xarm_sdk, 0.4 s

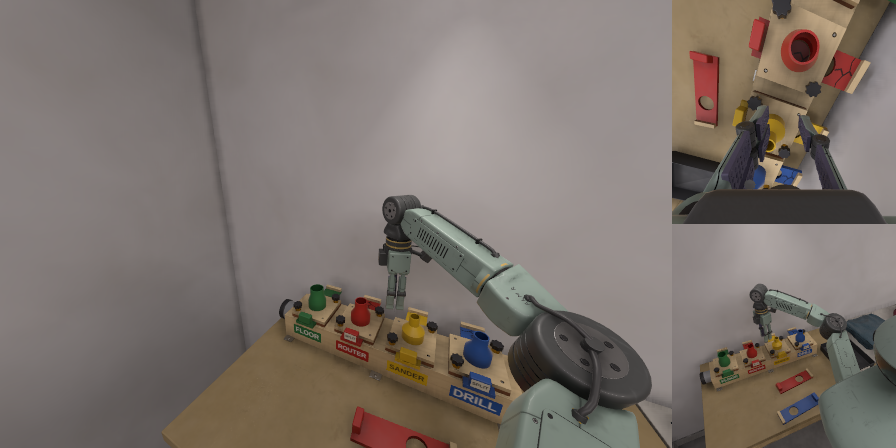R 781 138 200, -1 0 -100, 94 34 -1, 38. Base. Camera 239 42 570, 85 43 -29, 45 -89 0
arm.set_servo_cartesian([780.9, 137.5, 200.2, -179.3, -0.1, 109.8])
arm.set_gripper_position(267)
base.move(0.0, 0.0, 0.0)

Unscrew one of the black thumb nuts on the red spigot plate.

arm.set_servo_cartesian([823.1, 181.0, 197.4, -180.0, 0.2, 124.4])
base.move(-0.1, 0.0, 0.0)
